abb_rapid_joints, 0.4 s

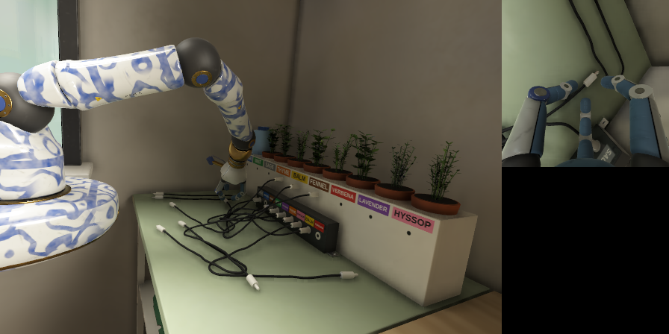R joints 19 67 52 86 -30 34 9, 590 245 42, 6 51 -86, 94 26 22, 36, tips 0 -22 147, 31 18 147, -18 11 147. Torso joints 510. Base. Camera 214 -677 321, 44 88 -17, 90 -43 8
MoveAbsJ [19.4,67.4,51.9,86.5,-29.6,34.1,9.1], vmax, fine, tool0;
g_MoveTo 36.3;
Set_thumb [0.0,-21.9,147.2];
Set_index [30.7,17.9,146.7];
Set_middle [-18.0,11.0,147.1];
Set_torso [510.1];
Set_base [0.0,0.0,0.0];

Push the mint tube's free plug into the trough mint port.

MoveAbsJ [19.1,68.4,52.1,85.3,-29.8,35.0,7.9], vmax, fine, tool0;
g_MoveTo 30.9;
Set_thumb [0.0,-20.9,147.2];
Set_index [24.4,14.0,146.7];
Set_middle [-18.2,10.9,147.3];
Set_base [-0.1,-0.1,0.0];
